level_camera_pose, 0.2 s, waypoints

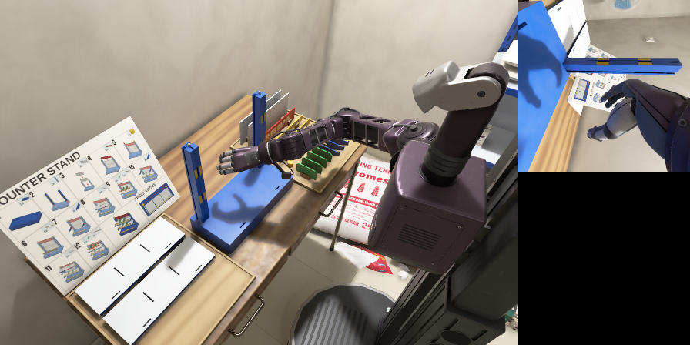R -79 711 712, -57 65 50, -78 -22 -59, 50, tips 12 8 105, 18 72 106, 4 69 106, -11 60 100, -23 65 92. Base. Camera 873, 0 72 70, 100 0 0
R480678428443565550422478441050t500500500i500500500m500500500r500500500l500500500 B500500500

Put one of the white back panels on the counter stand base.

R480678428443565551422478441081t501482498i502517498m502519499r502474463l506469471
